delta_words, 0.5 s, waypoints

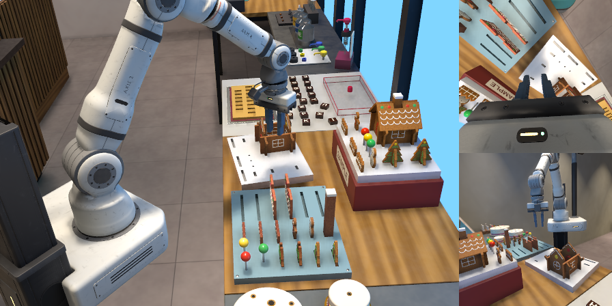R 90 695 1206, 1 100 0, -80 0 60, 24. Base. Camera 874, -3 54 84, 100 6 0

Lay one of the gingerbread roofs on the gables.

R left 13 down 32 near 96 ccw 25
